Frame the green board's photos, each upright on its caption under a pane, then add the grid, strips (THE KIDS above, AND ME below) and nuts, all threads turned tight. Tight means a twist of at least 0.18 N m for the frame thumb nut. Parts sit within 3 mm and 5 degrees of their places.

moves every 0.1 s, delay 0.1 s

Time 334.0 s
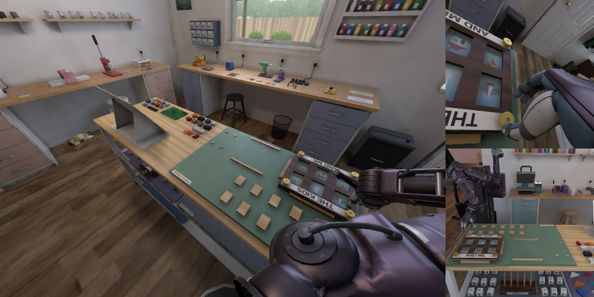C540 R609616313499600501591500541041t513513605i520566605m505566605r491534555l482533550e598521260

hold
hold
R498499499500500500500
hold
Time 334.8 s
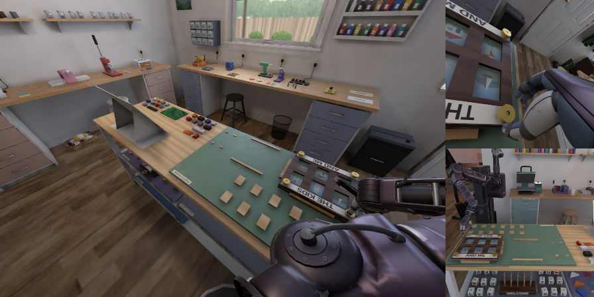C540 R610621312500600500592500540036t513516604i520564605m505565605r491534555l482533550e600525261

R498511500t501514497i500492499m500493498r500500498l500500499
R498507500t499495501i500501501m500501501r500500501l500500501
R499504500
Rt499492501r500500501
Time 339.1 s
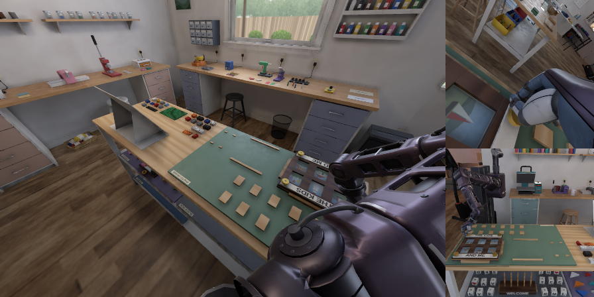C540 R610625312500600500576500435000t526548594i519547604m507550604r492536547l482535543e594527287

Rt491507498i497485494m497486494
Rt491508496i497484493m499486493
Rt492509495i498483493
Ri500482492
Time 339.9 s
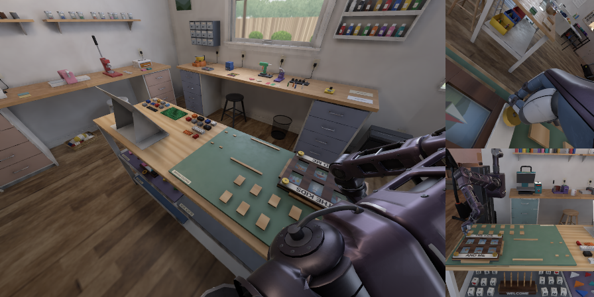C540 R610624312501600500575499434000t525547597i519548606m504548604r491537545l481536541e594527287

Rt493483505i500499500m501501500r500499500l500500501
Rt492475507i501508501m501509501r500499503l501499503
Rt492470507i500514501m501515500r501497507l501497507
R495502503t491469507i500516500m500515500r500498507l501498505
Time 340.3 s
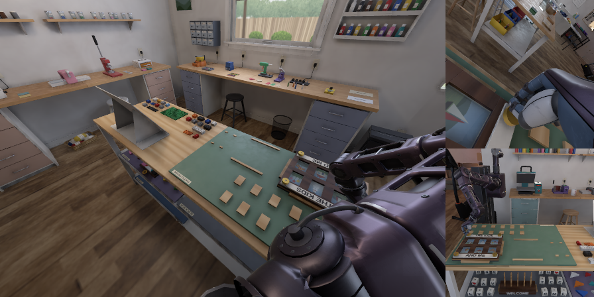C540 R610623312501600500575500434003t521540597i519556607m505556605r491535548l482534544e594527287

Rt489467507i500511499m500510500r500499505
Rt489468505l500500501
Rt489466504r500500502l500500501
Rt489466503i501500499l500500501
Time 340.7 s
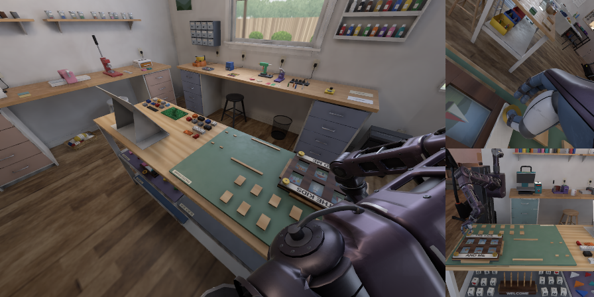C540 R610623313501600501575500434028t516525600i519566606m505566605r492534553l482533548e595526287

Rt490469502r500500502l500500501
Rt490471501l500500501
R494499503t490470500e497496504
R493487502499499501500t490470499l501500501e493486502
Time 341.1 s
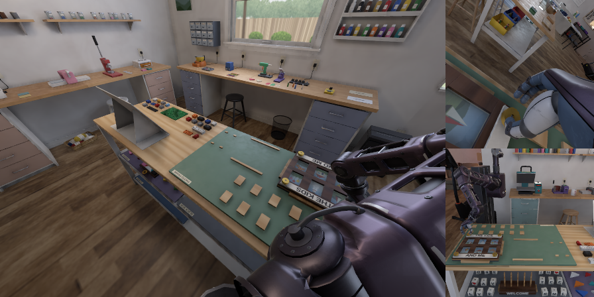C540 R610622313499600501575501434047t509506604i520566605m505566605r492534555l482533549e594526287

R489474493499503499500t500495500e488473499
R480467482500508499500t506515502e482463497
R475472477500511500500t507518502l500499501e482467498
R476483479500511500500t505513501
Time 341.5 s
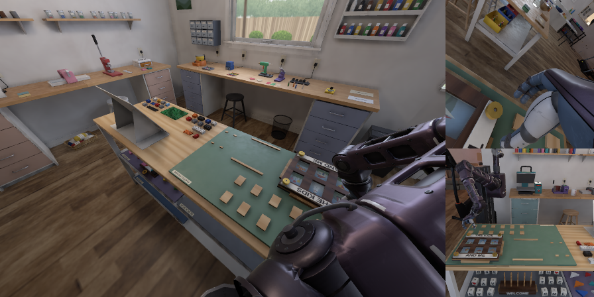C540 R604612307500600500569500428047t510506605i520566605m505566605r492534555l482533550e588513286

R479491482500510500500t502506500
R479494482500510500500e483482509
R477495480500511501500e460472533
R473497477500512500500e444472548
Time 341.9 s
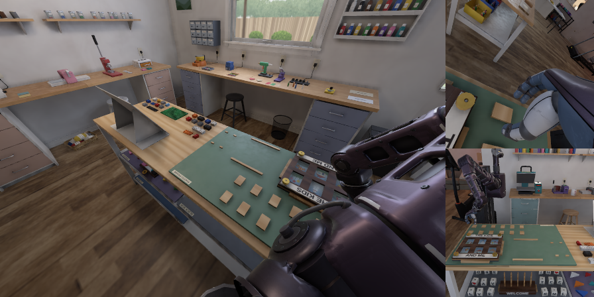C540 R595609300500600501558501419041t512512605i520566605m505566605r492534555l482532550e580505289

R471499476500513500500e445482547
R473500477499512500500e457492535
R478499480499511501500e471497522
R486499486500507501500e484499511
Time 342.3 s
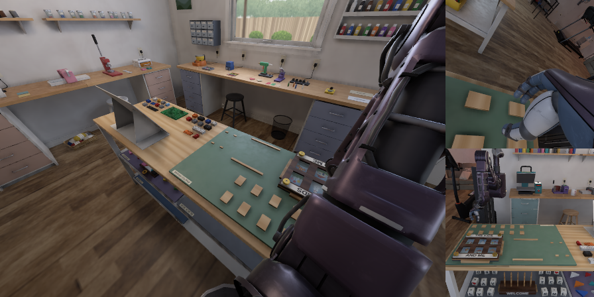C540 R586609290500600500544500410041t512512605i520566605m505566605r492534555l482532550e562500304

R493499493e495500504
R498500498500501500500
hold
hold
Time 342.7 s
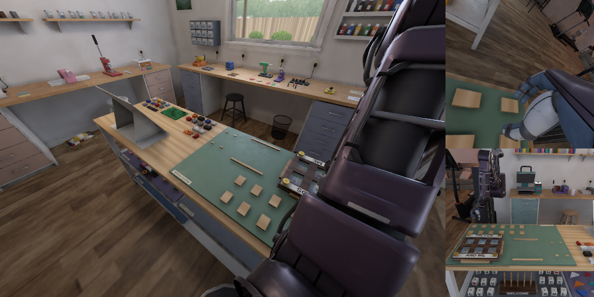C540 R584609289500600500541500409041t512512605i520566605m505566605r492534555l482532550e560500305

hold
hold
hold
hold
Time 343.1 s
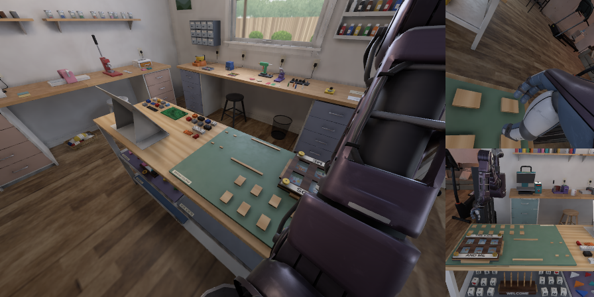C540 R584609289500600500541500409041t512512605i520566605m505566605r492534555l482532550e561500305

hold
hold
hold
hold
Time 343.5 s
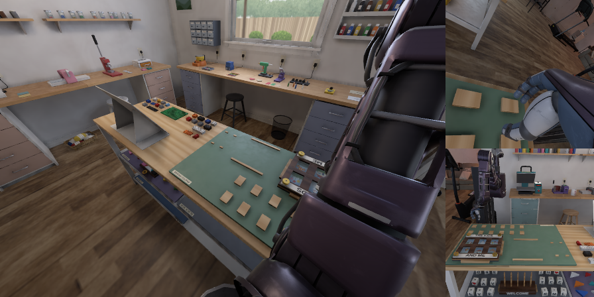C540 R584609289500600500541500409041t512512605i520566605m505566605r492534555l482532550e561500305

done
